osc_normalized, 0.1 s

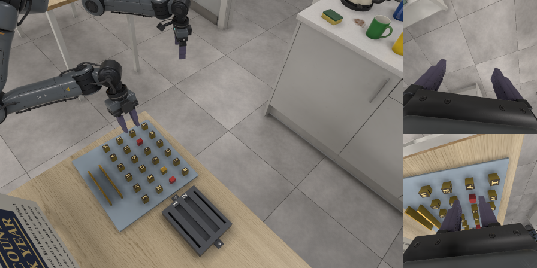R 288 -387 84, 16 -30 -94, 88 47 0, 36. L 545 18 79, 0 0 -100, 0 100 0, 94. Base. Camera 329 -1063 932, 19 56 -80, 97 -23 7

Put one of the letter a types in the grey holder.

[-0.001, -0.001, -0.005, 0.000, 0.000, 0.000, 0.22, 0.000, 0.000, -0.006, 0.000, 0.000, 0.000, -1.00, 0.000, 0.000, 0.000]
